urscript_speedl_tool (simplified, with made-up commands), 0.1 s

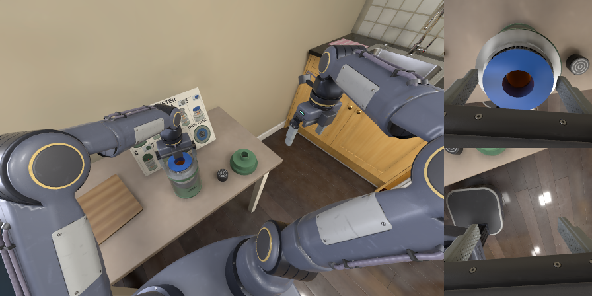R 258 394 385, 0 100 0, 92 0 40, 110. L -164 557 403, 0 100 0, 92 0 40, 110. Base. Camera 747, 0 76 65, 100 0 0

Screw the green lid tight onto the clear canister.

right: speedl(in_tool([0.056, -0.021, 0.059, 0.00, -0.01, -0.44]), a=5)
right: rq_move(9)
left: speedl(in_tool([-0.001, 0.002, -0.071, 0.00, 0.00, 0.00]), a=5)
left: rq_move(0)
set_base([0.000, 0.000, 0.00])
